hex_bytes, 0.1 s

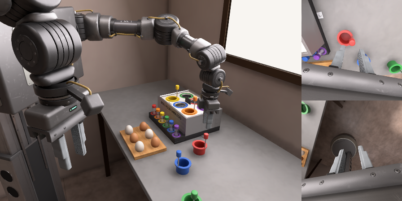R -154 274 335, 1 100 0, -39 0 -92, 33. L 229 488 794, 0 100 0, 6 0 -100, 33. Base. Camera 1459, -1 43 90, 100 2 0

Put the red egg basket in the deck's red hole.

800800800800800800B388027FF804800800800B36800800800
